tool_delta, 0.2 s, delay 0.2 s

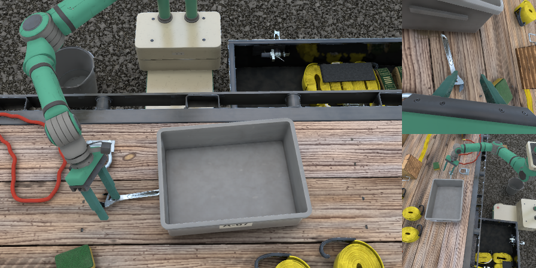R -275 1205 409, 30 84 -44, -26 -38 -89, 69. Camera 1675, -1 88 47, 100 1 0

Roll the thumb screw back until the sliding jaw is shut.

R505500502499499499501
